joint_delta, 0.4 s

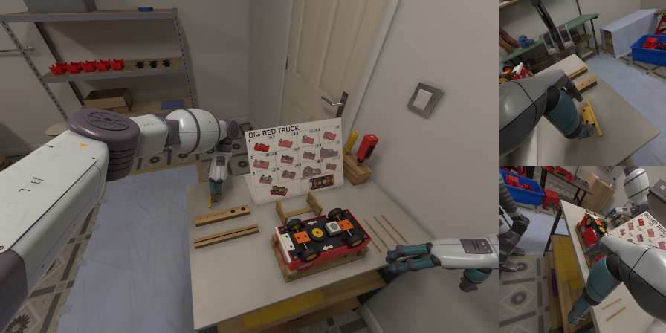R joints 113 103 -112 122 113 -52 -66, 406 -452 118, 0 0 -100, 34 94 0, 119, tips 18 -19 150, 31 140 150, 6 144 153. L joints 105 15 -116 49 120 -102 -137, 752 162 46, -5 21 -98, 99 14 -3, 42, tips 22 -15 153, 21 -100 155, 9 -54 93. Torso joints 491. Base. Camera 193 2 665, 76 2 -66, 2 -100 0

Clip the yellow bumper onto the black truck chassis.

Rt500500501i500502500 L498499501498498502500500t500499500i500500500m500500500 B500500500
